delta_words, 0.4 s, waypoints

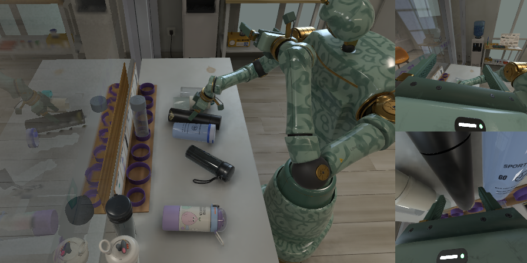R -3 996 1140, -48 87 11, -23 0 -97, 78. L 200 442 896, -32 7 94, 91 28 29, 110. Base. Camera 1074, 1 70 71, 100 -2 0

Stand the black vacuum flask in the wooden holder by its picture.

R left 1 down 41 away 1 tipaway 0
